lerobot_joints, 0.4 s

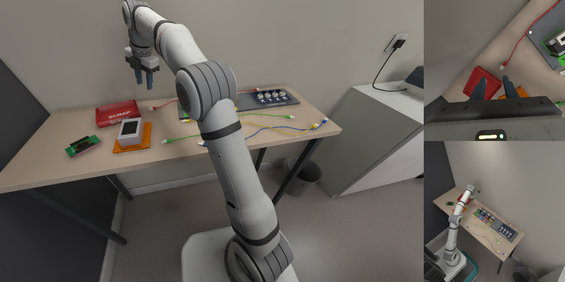R joints -24 31 52 8 83 59, 647 292 123, 15 23 -96, -56 -78 -27, 38. Torso joints 226. Base. Head -10 45. Camera 4 135 400, 70 -13 -71, -18 -98 0
{"j1.pos": -23.7, "j2.pos": 31.2, "j3.pos": 52.2, "j4.pos": 8.4, "j5.pos": 83.0, "j6.pos": 59.1, "grip.pos": 34, "t1.pos": 225.7, "forward.pos": 0.0, "left.pos": 0.0, "turn_left.pos": 0.0, "pan.pos": -10.5, "tilt.pos": 45.0}

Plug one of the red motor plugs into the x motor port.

{"j1.pos": -20.4, "j2.pos": 33.6, "j3.pos": 50.1, "j4.pos": 17.2, "j5.pos": 86.6, "j6.pos": 70.5, "grip.pos": 34, "t1.pos": 225.7, "forward.pos": 0.0, "left.pos": 0.0, "turn_left.pos": 0.0, "pan.pos": -10.5, "tilt.pos": 45.0}
